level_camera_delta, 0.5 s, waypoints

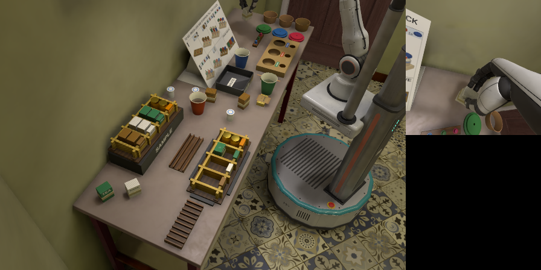R 275 1009 1899, 0 100 1, -63 -1 78, 30, tips 22 40 176, 34 92 178, 9 91 178, -14 57 89, -30 56 80. Base. Camera 1188, 1 75 67, 100 -1 0

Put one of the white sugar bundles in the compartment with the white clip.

R512501297499479500498t500500500i500499500m500500500r500500500l501500500 B500500500
